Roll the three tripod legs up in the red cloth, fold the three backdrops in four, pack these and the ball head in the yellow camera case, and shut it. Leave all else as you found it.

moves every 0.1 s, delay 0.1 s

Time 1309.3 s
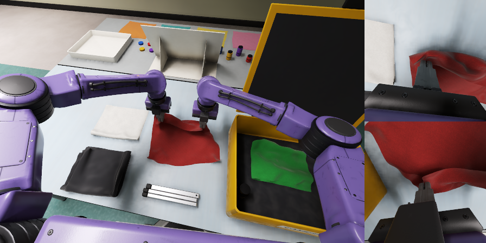C554 R526650350500600501402500518002e591586297 L480650359500600501598500482002e418566310 E506554

R502517510502500500500 L502517510
R502516509503500500500 L502516509503500500500
R501515507 L501515507
R501513506502500499500 L501512506502500500500
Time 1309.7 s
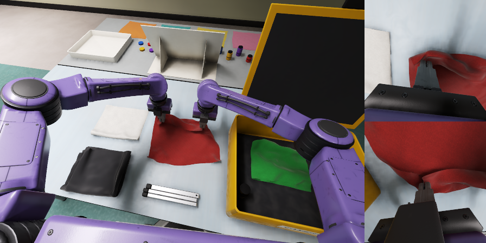C554 R527656354500600504402500519002e589589297 L481656363500600503598500482002e421569311 E506554

R501509504e497508499 L501509504
R501506503501500500500e499506499 L501507502501500499500
hold
L500501501
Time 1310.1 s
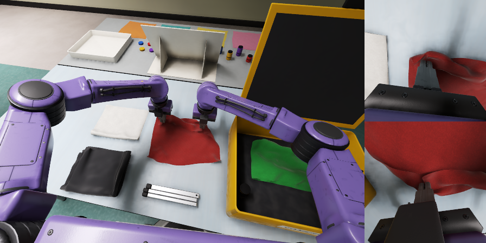C554 R528659356501600505402500518002e588591297 L481659364501600505598500482002e422571312 E506554

hold
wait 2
R499500500500501500500
L499500502500501500500
R497500501500502500500 L498500504
